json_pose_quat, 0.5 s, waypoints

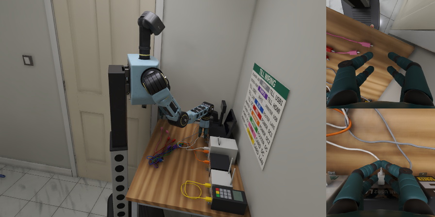R 471 -13 48, -2 0 -100, 37 93 -1, 0, tips 19 -3 130, 19 6 131, -19 14 131, -19 -12 131. L 242 235 98, 0 0 -100, 0 100 0, 31, tips 18 23 131, 19 -24 131, -19 -23 131, -19 23 131. Base. Camera -114 -1136 798, 22 88 -41, 97 -22 6
{"right": {"position": [0.471, -0.013, 0.048], "rotation": [0.009, -0.187, -0.982, 0.001], "gripper": 0.000, "thumb": [0.019, -0.003, 0.130], "index": [0.019, 0.006, 0.131], "middle": [-0.019, 0.014, 0.131], "ring": [-0.019, -0.012, 0.131]}, "left": {"position": [0.242, 0.235, 0.098], "rotation": [0.002, -0.001, 1.000, -0.001], "gripper": 0.031, "thumb": [0.018, 0.023, 0.131], "index": [0.019, -0.024, 0.131], "middle": [-0.019, -0.023, 0.131], "ring": [-0.019, 0.023, 0.131]}, "base": [0.000, 0.000, 0.000]}

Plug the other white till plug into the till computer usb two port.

{"right": {"position": [0.482, -0.018, 0.048], "rotation": [0.007, -0.187, -0.982, 0.002], "thumb": [0.019, 0.025, 0.110], "index": [0.019, -0.034, 0.097], "middle": [-0.019, -0.027, 0.101], "ring": [-0.019, 0.028, 0.100]}, "left": {"position": [0.243, 0.234, 0.099], "rotation": [0.001, 0.000, 1.000, 0.000], "gripper": 0.030, "middle": [-0.019, -0.023, 0.132], "ring": [-0.019, 0.024, 0.131]}}
